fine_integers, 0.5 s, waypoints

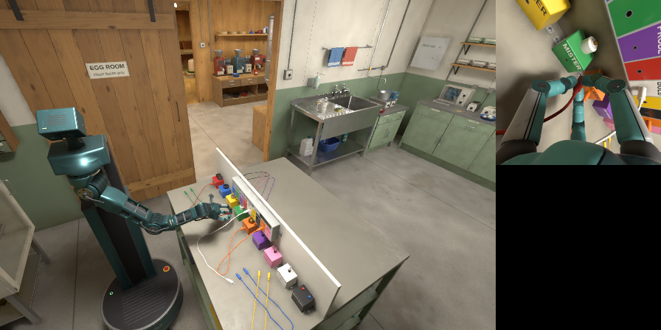R 234 596 953, 1 82 -57, 87 28 41, 8, tips 0 -11 151, 12 7 151, -10 6 152. Base. Camera 1101 193 1943, -71 43 -56, 50 87 3
23377,59606,95321,-12308,-21075,-11095,790,0,-1098,15093,1200,693,15110,-1033,596,15157,0,0,0

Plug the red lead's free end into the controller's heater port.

26479,59747,103083,-11309,-19487,-12760,1370,0,1001,13784,-1357,-782,13153,1746,-1092,12981,-1,1,-1
